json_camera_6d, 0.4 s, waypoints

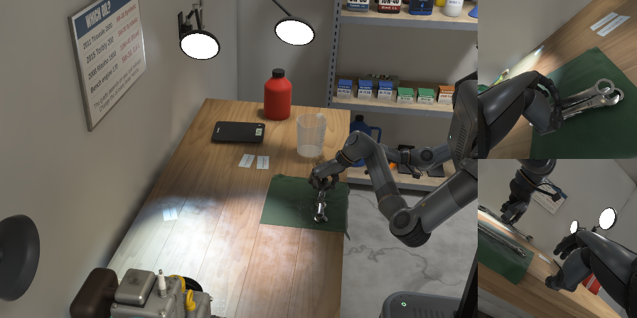R 461 22 1958, -76 47 45, -63 -71 -31, 50, tips 17 14 124, 27 80 125, 6 80 124, -16 80 121. L 287 107 1825, 0 85 53, 100 -2 2, 2, tips 17 -32 109, 25 -56 109, 6 -45 63, -14 -43 56. Base. Camera 1126, -1 -85 -53
{"right": {"position": [0.461, 0.022, 1.958], "rotation": [-0.170, 0.520, -0.837, -0.628, -0.712, -0.314], "gripper": 0.050, "thumb": [0.017, 0.014, 0.124], "index": [0.027, 0.080, 0.125], "middle": [0.006, 0.080, 0.124], "ring": [-0.016, 0.080, 0.121]}, "left": {"position": [0.287, 0.107, 1.825], "rotation": [-0.023, -0.525, 0.851, 1.000, -0.016, 0.017], "gripper": 0.002, "thumb": [0.017, -0.032, 0.109], "index": [0.025, -0.056, 0.109], "middle": [0.006, -0.045, 0.063], "ring": [-0.014, -0.043, 0.056]}, "base": [0.000, 0.000, 0.000]}

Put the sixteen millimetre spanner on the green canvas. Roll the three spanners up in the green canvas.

{"right": {"position": [0.461, 0.023, 1.958], "rotation": [-0.169, 0.521, -0.837, -0.628, -0.711, -0.316], "gripper": 0.050, "thumb": [0.017, 0.014, 0.124], "index": [0.026, 0.080, 0.125], "middle": [0.006, 0.080, 0.124], "ring": [-0.015, 0.080, 0.121]}, "left": {"position": [0.288, 0.110, 1.826], "rotation": [-0.031, -0.525, 0.850, 0.999, -0.035, 0.015], "gripper": 0.000, "thumb": [0.020, -0.044, 0.102], "index": [0.024, -0.050, 0.107], "middle": [0.006, -0.045, 0.063], "ring": [-0.013, -0.043, 0.056]}, "base": [0.000, 0.000, 0.000]}
